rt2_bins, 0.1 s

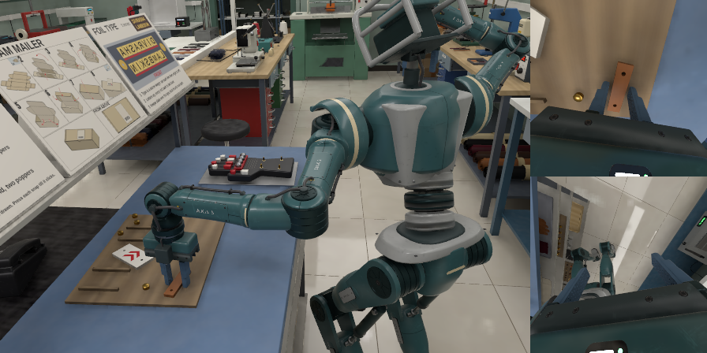R 312 -310 321, 0 0 -100, 0 -100 0, 110. L 23 658 20, -1 0 -100, -67 -74 1, 34. Base. Camera -787 800 646, 82 -38 -43, -44 -90 -5

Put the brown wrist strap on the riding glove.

0 128 128 128 128 128 128 0 128 128 128 128 128 128 221 128 128 128
